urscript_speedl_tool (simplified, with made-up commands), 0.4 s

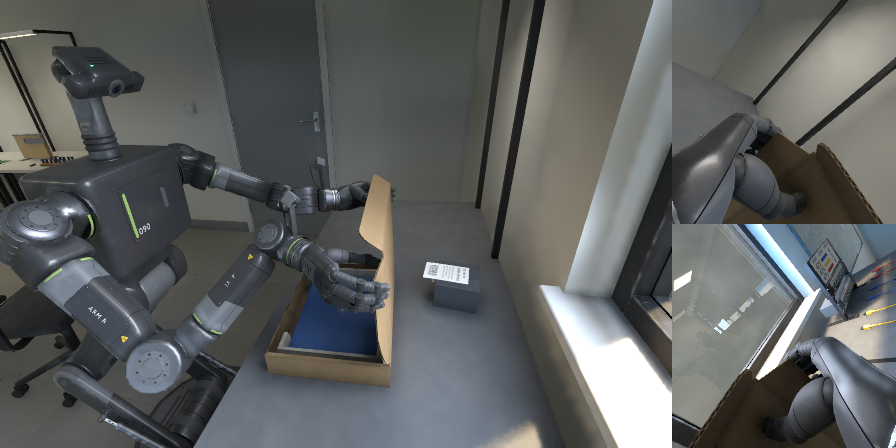R 50 331 457, 99 17 -3, -3 -1 -100, 64, tips 15 8 124, 21 88 125, 4 86 125, -12 89 122, -27 88 110. L 115 333 804, 93 17 -33, -34 0 -94, 64, tips 15 -8 124, 21 -89 125, 4 -85 125, -12 -89 122, -28 -90 109. Base. Camera 611, -3 45 89, 100 7 0

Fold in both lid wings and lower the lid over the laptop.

right: speedl(in_tool([-0.014, -0.036, -0.061, -0.13, 0.00, 0.08]), a=5)
right: rq_move(92)
right: set_thumb([0.000, 0.000, 0.000])
right: set_index([0.000, -0.003, 0.000])
right: set_middle([0.000, 0.000, 0.000])
right: set_ring([-0.002, -0.006, -0.001])
right: set_little([-0.001, 0.003, -0.002])
left: speedl(in_tool([-0.016, 0.038, -0.060, 0.12, 0.00, -0.08]), a=5)
left: rq_move(92)
left: set_thumb([0.000, 0.000, 0.000])
left: set_index([0.000, 0.008, 0.000])
left: set_middle([0.000, 0.000, 0.000])
left: set_ring([0.000, 0.007, 0.000])
left: set_little([0.000, 0.000, 0.000])
set_base([0.000, 0.000, 0.000])
